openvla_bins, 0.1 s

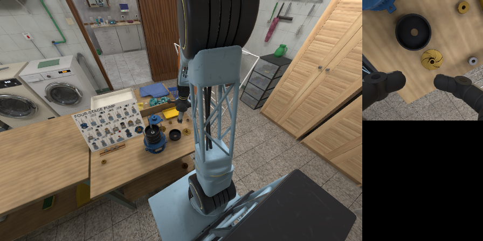R 2 -19 881, -6 68 73, 18 -71 68, 37, tips 0 -35 159, 30 125 157, 0 25 160, -30 125 156. Base. Camera 1632, 0 -68 -73

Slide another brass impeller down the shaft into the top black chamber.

135 137 143 128 125 126 51 128 129 128 128 128 128 128 128 128 128 128 128 128 128 128
